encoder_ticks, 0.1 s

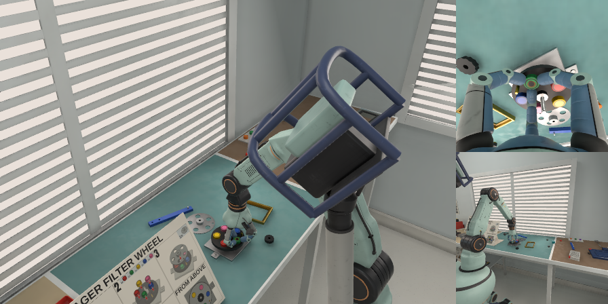R joints -2 13 118 0 40 -36, 390 13 36, -1 0 -100, 79 62 -1, 21, tips 0 -20 132, 16 9 133, -15 8 132. Torso joints 206. Base. Camera -260 769 1017, 57 -62 -53, -73 -68 1
2028,2192,3387,2044,2503,1639,21,0,-20,132,16,9,133,-15,8,132,206,0,0,2048

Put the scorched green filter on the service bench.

2028,2192,3386,2044,2503,1638,6,0,-18,131,13,7,131,-13,7,131,206,0,0,2048
